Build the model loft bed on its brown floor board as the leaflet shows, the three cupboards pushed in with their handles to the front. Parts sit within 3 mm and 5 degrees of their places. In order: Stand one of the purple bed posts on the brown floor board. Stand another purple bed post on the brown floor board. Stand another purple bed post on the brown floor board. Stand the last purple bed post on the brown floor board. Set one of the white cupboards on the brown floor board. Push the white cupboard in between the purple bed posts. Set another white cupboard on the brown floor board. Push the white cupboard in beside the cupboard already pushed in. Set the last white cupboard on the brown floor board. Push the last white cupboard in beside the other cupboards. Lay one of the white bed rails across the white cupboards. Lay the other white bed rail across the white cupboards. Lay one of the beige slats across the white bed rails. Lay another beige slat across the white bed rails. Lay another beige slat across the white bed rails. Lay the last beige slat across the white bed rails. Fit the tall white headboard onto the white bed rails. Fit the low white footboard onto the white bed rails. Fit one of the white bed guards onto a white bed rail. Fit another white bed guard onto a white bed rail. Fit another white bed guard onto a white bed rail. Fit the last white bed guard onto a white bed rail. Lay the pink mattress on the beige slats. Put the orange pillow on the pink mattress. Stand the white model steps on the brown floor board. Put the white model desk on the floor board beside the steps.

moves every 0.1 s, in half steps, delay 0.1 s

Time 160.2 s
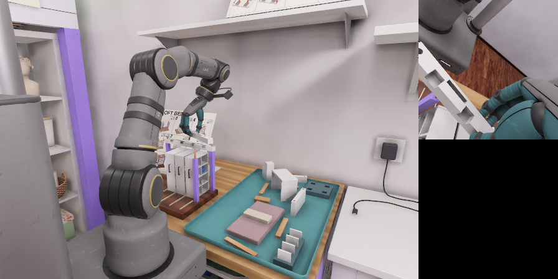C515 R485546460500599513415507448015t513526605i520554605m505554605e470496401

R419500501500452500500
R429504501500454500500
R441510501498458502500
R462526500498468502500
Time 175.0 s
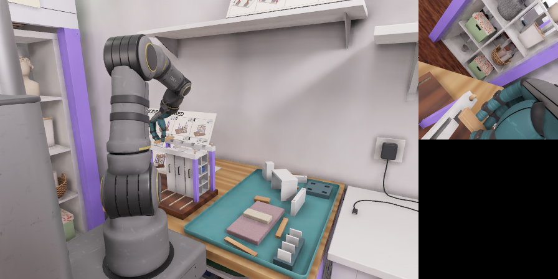C515 R455555477506600504417503555011t513529605i520552605m505552606e461490388

R502508498
R502506500
R502506500
R502510500
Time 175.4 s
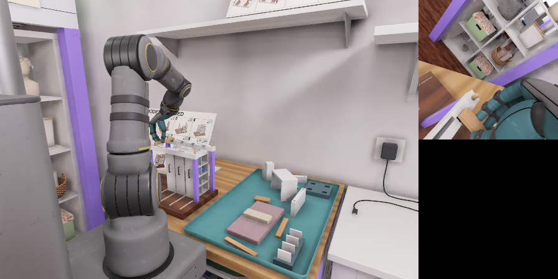C515 R455556477506600504417503555011t513529605i520552605m505552606e461490388

R502512500
R502512500
hold
hold
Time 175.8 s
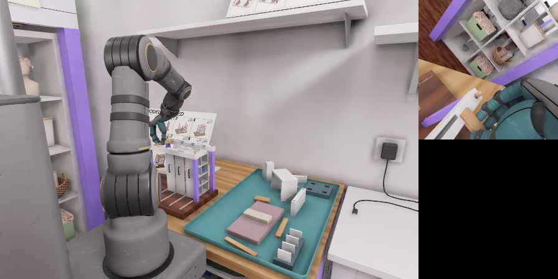C515 R455558477506600504417503555011t513529605i520552605m505552606e461491389

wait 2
R502500500
Rt501504499i500498500
Rt500501500i500499500m500499500
Rt500499500i500501500m500501500
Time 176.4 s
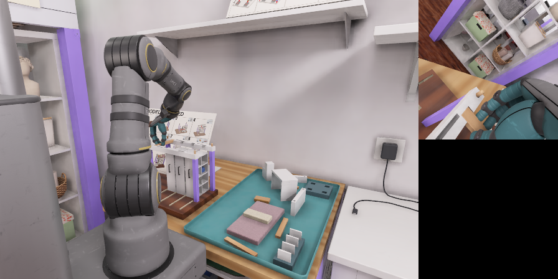C515 R455559477506600504417503555012t513528605i520552606m505552606e461491389

Rt500499500i500502500m500502500
Rt500498500i500502500m500502500
Rt500497500i500503500m500503500
R502500500t500493500i500505500m500505500
hold
Rt500496499i500502499
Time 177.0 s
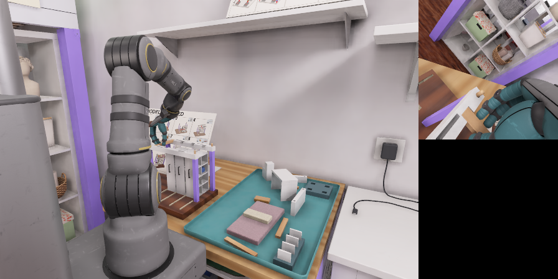C515 R455559477506600504417503555021t513523605i520557606m505557606e461491389

Rt500499499
hold
Rm500500499
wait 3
R509480494t500493500i500506500m500506500
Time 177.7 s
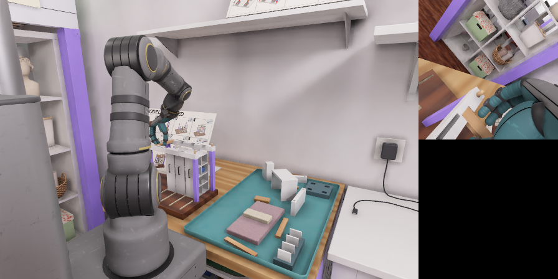C515 R455559477506600504417503555025t513521604i520558605m505558605e461491389

R520458489500500498500t500488500i500512500m500512500
R544442473t500486500i500514500m500514500
R566442455498500498500
R589456439496498499500
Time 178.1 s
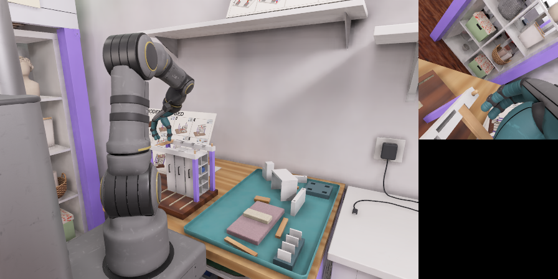C515 R461551473507600504417504555051t513508604i520571605m506572605e463490385

R602472431496498499500
R608486428495498497500
R608494428493498497500
R609500426493498497500
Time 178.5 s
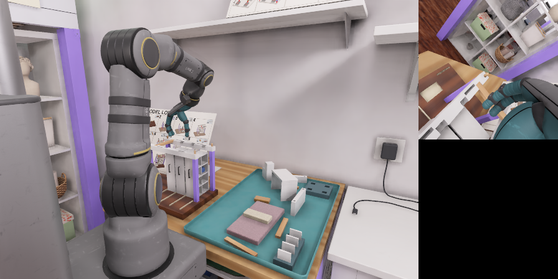C515 R479547461509600502416506554054t513506604i520573605m506573605e465489379

R610500427493498497500
R610502427493498497500
R608502428493498497500
R608512426493496497500
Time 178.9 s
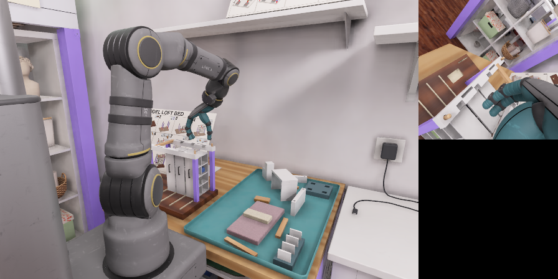C515 R495547450510600499416509553055t513506604i520573605m506573605e466489378

R606522428
R604536430495498497500
R601550433495498497500e523512545
R595560436495498497500
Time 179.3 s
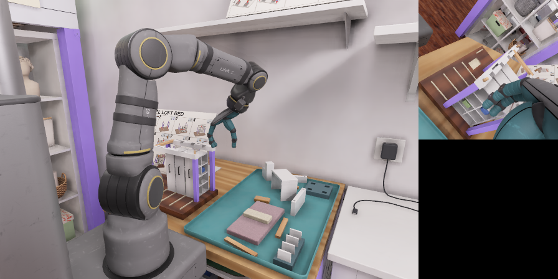C515 R515553436511599496415512551055t513506604i520573605m506573605e470490384

R591568439495498497500
R589572439
R587576439495500497500
R588578441
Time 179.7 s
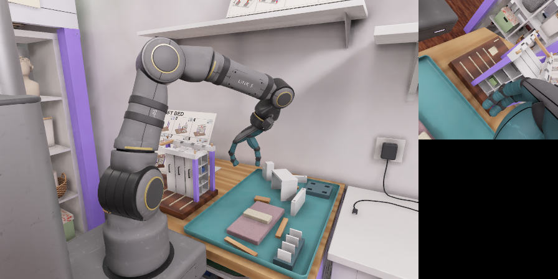C515 R530565425512599494415513550055t513506604i520573605m506573605e478494393

R586578442497498496500
R586578442497498496500
R586578442497498496500e574556533
R584578444497498496500
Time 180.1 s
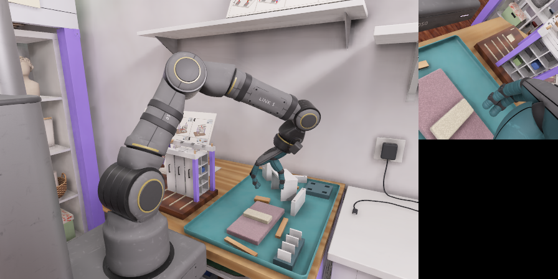C515 R545578415514599493414515549055t513506604i520573605m506573605e490502400

R577578447497498496500
R556572460
R535564476
R516542489
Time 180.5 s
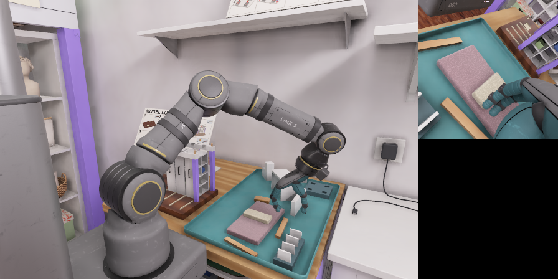C515 R556591408515599492414517548055t513506604i520573605m506573605e501512402

R507522495
R502506500
hold
hold
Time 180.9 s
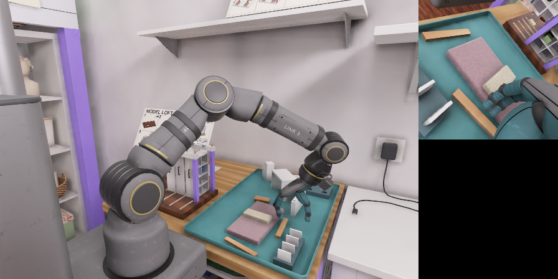C515 R557594407515599492414517548055t513506604i520573605m506573605e502513402

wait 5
R498516502
R498530502
R498536502
R500530500
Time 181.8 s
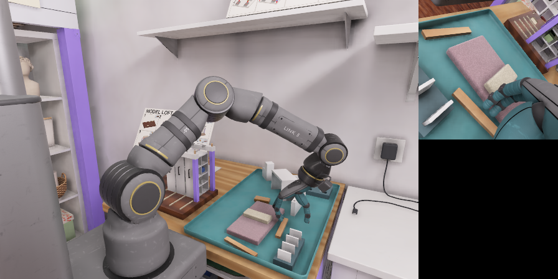C515 R556597408515599492414517548055t513506604i520573605m506573605e503514402

R509518503
R517508507
R526502510
R528502512i500500501
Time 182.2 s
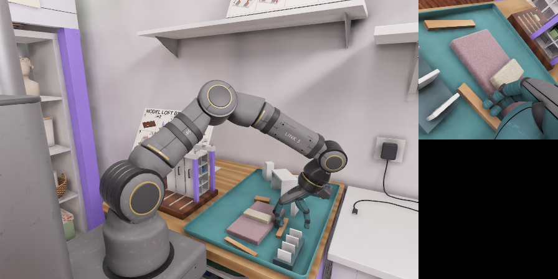C515 R557600408515599492414517548055t513506604i520573605m506573605e504516403

R530502507m500500501
R529502501
R522502500
R514500500
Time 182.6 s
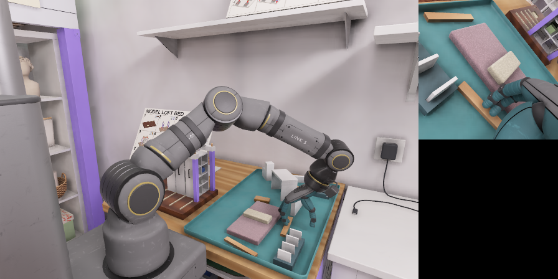C515 R562600409515599492414517548056t513506604i520574606m506573605e508520402

R506492501i499498500e499504506
R502484500
R500470500
R500464500
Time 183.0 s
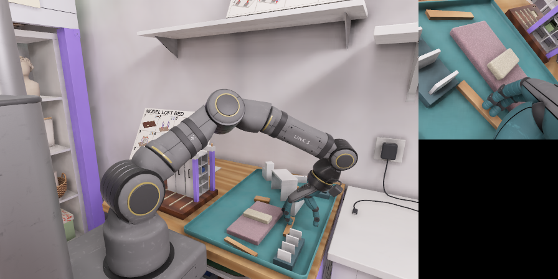C515 R564598409515599492414517548055t513506604i520573606m506573606e507520402

R500472500498500500500i500501500
R500484500
hold
hold
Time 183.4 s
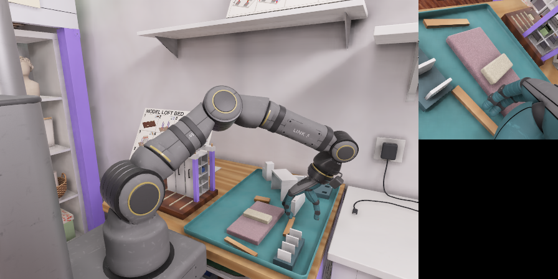C515 R563594409515598491414517548055t513506604i520573606m506573606e507518402

hold
R491494506505500505500t500504501i500498500m500497500
R480488511508500513500t500509501i500493500m500491500
R468482517511500520500t500512500i500489500m500488500
R463486520514500524500i500489500m500487500
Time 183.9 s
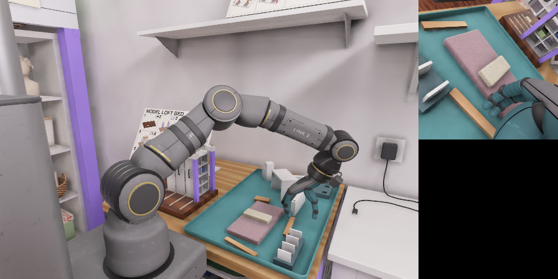C515 R561593411511599494413513548045t513511605i520569606m506568606e507518401

R470508515511502520500t500510500i500489500m500494500
R481530509t500503500i500494500m500495500
R492532503t500504500i500496500
Rt500502499i500497499m500496499
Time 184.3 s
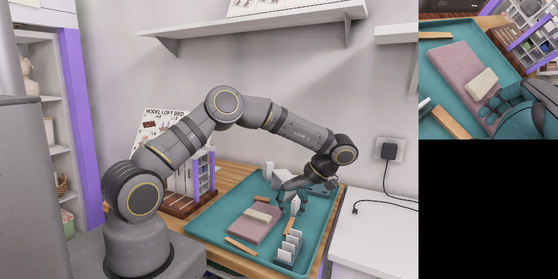C515 R556594413501600500413501550025t513520605i520558606m506558606e508519401

Rt500504499i500497499m500497499
Rt500501500i501500500m500500499
Rm500501500
Ri500501500
R500508500
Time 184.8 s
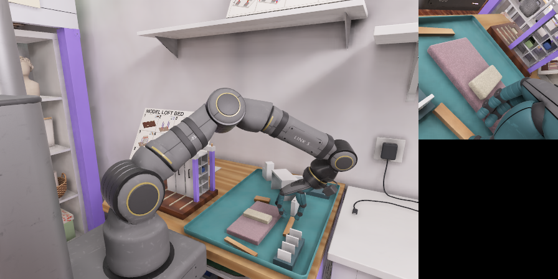C515 R556596413500600500413500550021t513522605i520556605m506556605e508520401

R498522498
R498534498
R498538498
R500532498500498500500
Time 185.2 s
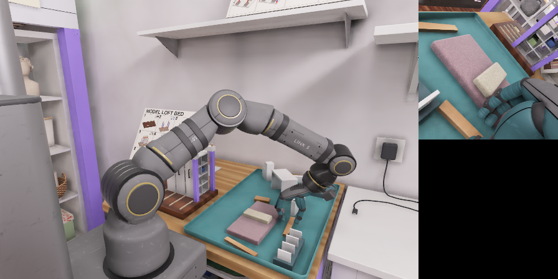C515 R556601413500600500413500550021t513522605i520556605m506556605e509521401

R500520500
R500508500
hold
Rt500506500i500496500m500495500
hold
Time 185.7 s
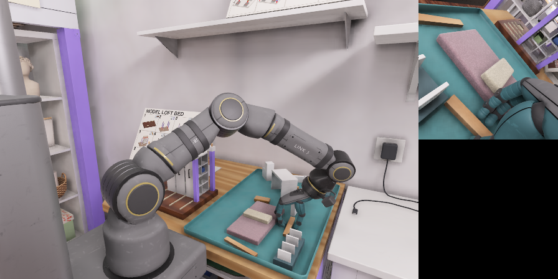C515 R556603413500600500413501549021t513522605i520556605m506556605e510522401

Rm500495500
Rt500506499i500496500m500495500
Rt500506499i500496500m500495500
Rt500501500m499500500
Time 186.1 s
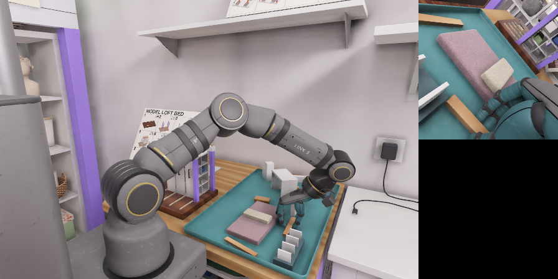C515 R556603413501600500413501549013t513526605i520552605m506551605e510522401

Rt500504499i500500499m500498499
Rt500506499
hold
Ri500499500
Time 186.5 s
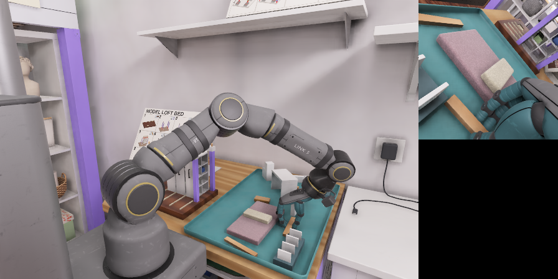C515 R556603413501600500413501549011t513527605i520552605m506550606e510522401

Rt500505498
hold
hold
R500500500
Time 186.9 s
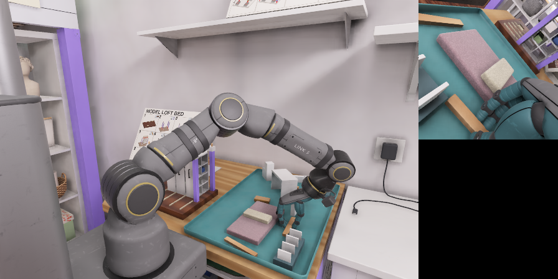C515 R556603413501600500413501549011t513527604i520551605m506550605e510522401

R500498500
R500496500
R500494500
R500488500
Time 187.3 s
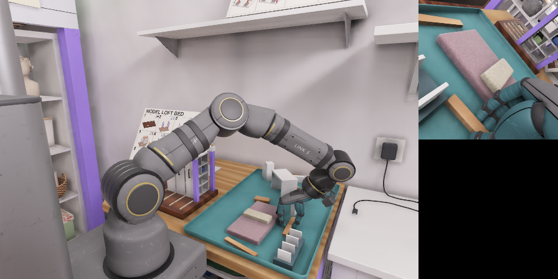C515 R556602413500600500413500549011t513527604i520552605m506550606e510522401

R500482500
R500474500e493492505
R500472500
R500478500
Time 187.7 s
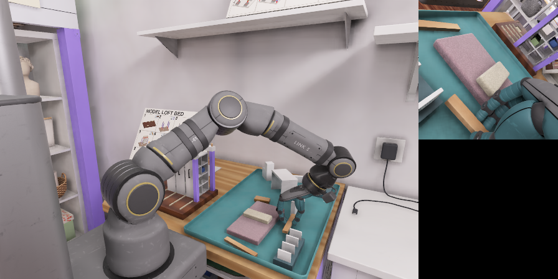C515 R556599413500600500413501549011t513527604i520552605m506550606e509521402

hold
hold
hold
R484480513
R466458526
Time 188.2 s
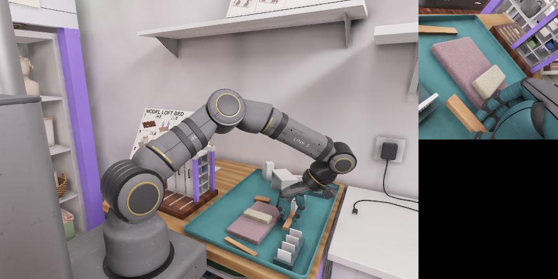C515 R556597413500600500413500549011t513527604i520552605m506550606e508520402

R446432539
R433416547500502502500
R423406553
R420402556
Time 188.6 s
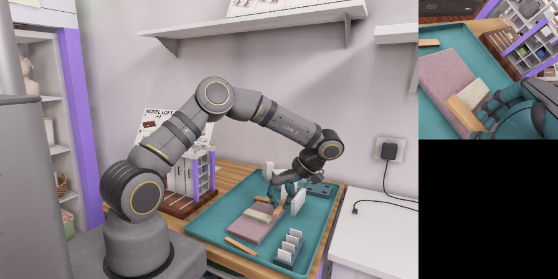C515 R547586419501600500413501549011t513527604i520552605m506550606e497509402

R420400556
R420400558
R420400558t501504499i499498499m499497498
R418404558500502502500e434460470
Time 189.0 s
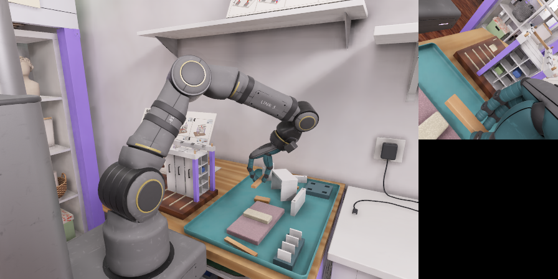C515 R533569429500600500413500550011t513527604i520552605m506550606e484498397

R415410560
R409418563
R404432568
R396450572
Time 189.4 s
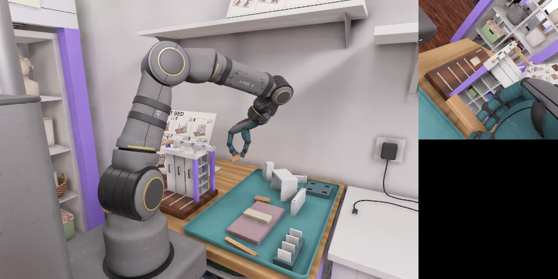C515 R518554440500600500414500551011t513527604i520551605m505550605e474493391

R393470576500502502500
R389486579
R388496581502502502500
R388500581502502502500
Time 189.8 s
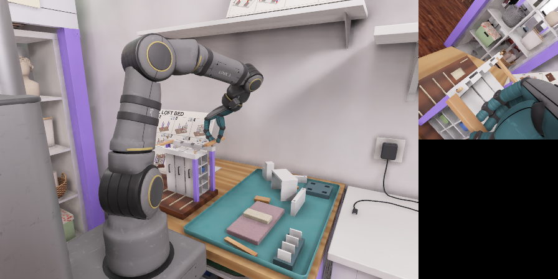C515 R499549453500600499414500551011t513527604i520551605m505550605e469491387

R387500579t499504499i500498500m500498500
R389500579
R393504576502502502500
R404510568
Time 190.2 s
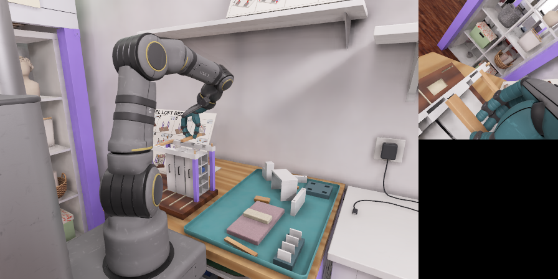C515 R480549466499600500415500552011t513527604i520551605m505550605e466491389

R433526547
R464540526
R487534510
hold
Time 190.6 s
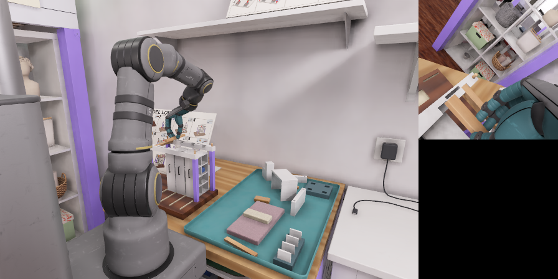C515 R469554474499600500415499552011t513527604i520551605m505550606e464492392

hold
hold
R502500500
hold
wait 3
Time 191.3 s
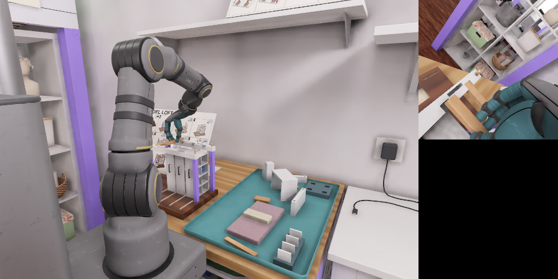C515 R468555474499600501415499552011t513527604i520551605m505550606e464492392

hold
R504504499498500502500
R504506499
R502508500
R502506500
R500508500
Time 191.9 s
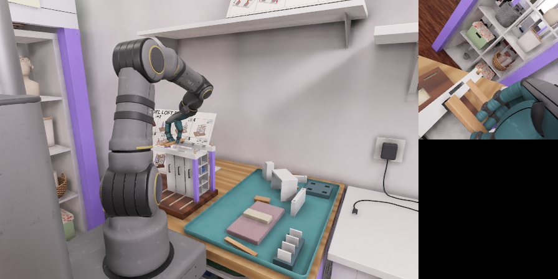C515 R469556474498600500415498552011t513527604i520551605m505550606e464492393

R502510500
R502512500
R502510500
R502508500
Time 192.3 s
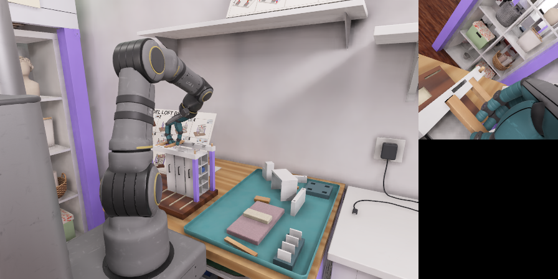C515 R469558474498600500415498553011t513527604i520551605m505550606e464492393

hold
hold
hold
hold
R502502500t500503500
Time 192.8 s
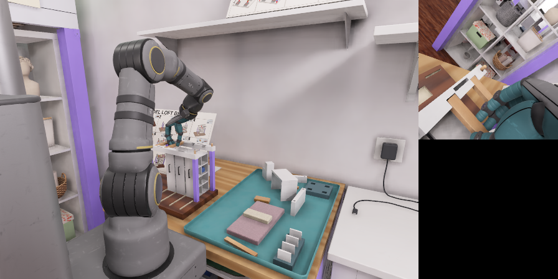C515 R469559474498600500415498552011t513527604i520551605m505550606e464492394

Rt500501500i500499500m500499500
Rt500499500i500501500m500501500
Ri500502500m500502500
Rt500498500i500503500m500503500
Rt500497500i500503500m500503500
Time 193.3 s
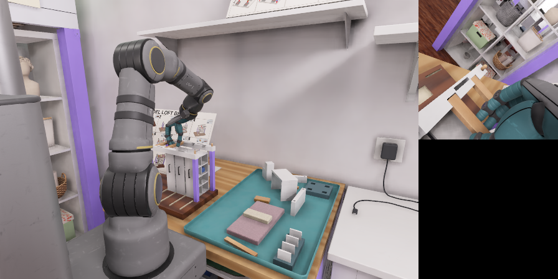C515 R469559474498600500415498552014t512526605i520552605m505552606e464492394

Rt500495500i500505500m500506500
hold
hold
hold
